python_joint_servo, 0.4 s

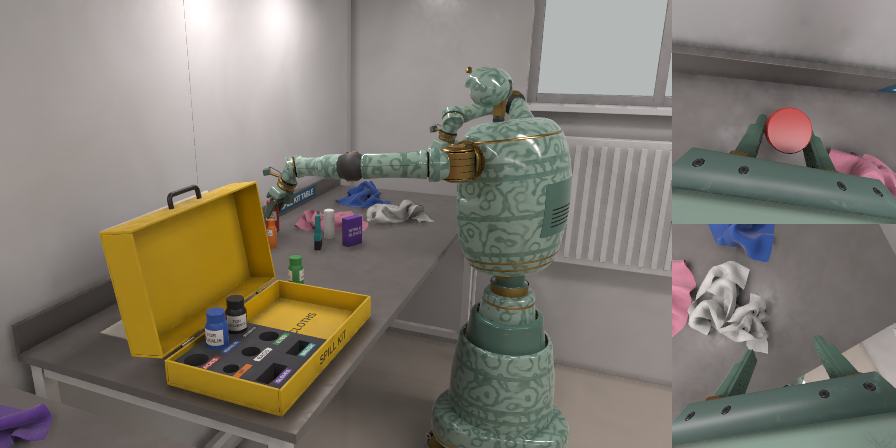R joints 132 47 -112 128 -113 90 -129, 439 -184 196, 26 0 -97, 0 -100 0, 80. L joints 96 40 -98 49 98 -62 44, 724 430 84, 49 11 -86, 22 -98 0, 47. Torso joints 287. Base. Camera -870 1706 667, 67 -68 -30, -71 -70 -1
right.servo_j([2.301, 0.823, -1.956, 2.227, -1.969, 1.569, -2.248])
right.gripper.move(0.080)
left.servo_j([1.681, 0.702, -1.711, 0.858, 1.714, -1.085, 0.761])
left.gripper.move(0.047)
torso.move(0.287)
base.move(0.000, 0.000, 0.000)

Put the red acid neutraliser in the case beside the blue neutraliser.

right.servo_j([2.304, 0.824, -1.954, 2.229, -1.967, 1.571, -2.249])
left.servo_j([1.834, 0.787, -1.758, 1.030, 1.767, -1.221, 0.870])
left.gripper.move(0.031)
torso.move(0.286)
